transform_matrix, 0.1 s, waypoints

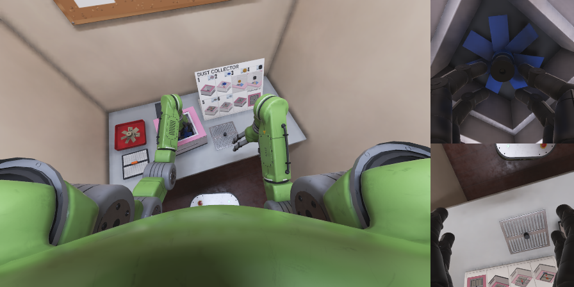R 347 -175 1032, 0 0 -100, 0 100 0, 126, tips 18 -74 147, 18 74 147, -18 74 147, -18 -74 147. L 514 168 875, 0 0 -100, 82 -57 0, 36, tips 18 26 147, 18 -26 147, -18 -25 146, -18 25 146. Base. Camera 92 -3 1624, 41 -2 -91, -5 -100 0
right matrix: -1.000 0.000 -0.001 0.347 0.000 1.000 0.000 -0.175 0.001 0.000 -1.000 1.032; gripper: 0.126; thumb: 0.018 -0.074 0.147; index: 0.018 0.074 0.147; middle: -0.018 0.074 0.147; ring: -0.018 -0.074 0.147
left matrix: 0.568 0.823 -0.003 0.514 0.823 -0.567 0.004 0.168 0.001 -0.005 -1.000 0.875; gripper: 0.036; thumb: 0.018 0.026 0.147; index: 0.018 -0.026 0.147; middle: -0.018 -0.025 0.146; ring: -0.018 0.025 0.146
base: 0.000 0.000 0.000

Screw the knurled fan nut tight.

left matrix: -0.344 0.939 0.001 0.530 0.939 0.344 -0.001 0.168 -0.001 0.001 -1.000 0.875; gripper: 0.037; thumb: 0.019 0.026 0.147; middle: -0.018 -0.026 0.146; ring: -0.018 0.026 0.147
